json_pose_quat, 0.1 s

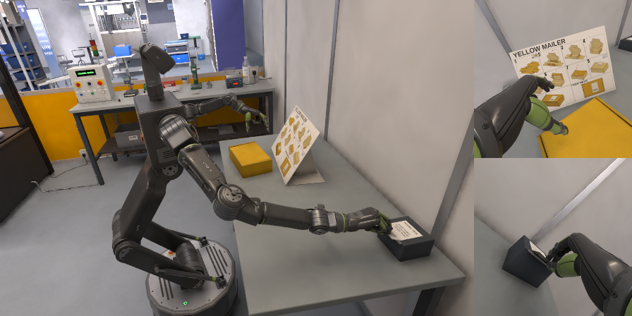R 573 -684 873, 63 -42 -65, 66 -16 74, 0, tips 15 42 124, 24 55 125, 5 53 126, -10 41 58, -21 40 53. L 526 122 970, 1 -47 -88, -94 31 -17, 90, tips 15 6 125, 24 -99 125, 6 -99 125, -10 -40 66, -22 -39 60. Base. Camera -82 -1120 1530, 31 82 -47, 92 -39 -8
{"right": {"position": [0.573, -0.684, 0.873], "rotation": [0.390, 0.745, 0.520, 0.151], "gripper": 0.000, "thumb": [0.015, 0.042, 0.124], "index": [0.024, 0.055, 0.125], "middle": [0.005, 0.053, 0.126], "ring": [-0.010, 0.041, 0.058], "little": [-0.021, 0.040, 0.053]}, "left": {"position": [0.526, 0.122, 0.970], "rotation": [0.134, 0.553, -0.797, 0.202], "gripper": 0.090, "thumb": [0.015, 0.006, 0.125], "index": [0.024, -0.099, 0.125], "middle": [0.006, -0.099, 0.125], "ring": [-0.010, -0.040, 0.066], "little": [-0.022, -0.039, 0.060]}, "base": [0.000, 0.000, 0.000]}

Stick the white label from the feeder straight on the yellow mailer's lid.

{"right": {"position": [0.572, -0.685, 0.899], "rotation": [0.389, 0.745, 0.520, 0.150], "thumb": [0.017, 0.056, 0.119], "index": [0.023, 0.049, 0.123], "middle": [0.006, 0.045, 0.122], "little": [-0.021, 0.040, 0.052]}, "left": {"little": [-0.021, -0.039, 0.060]}}
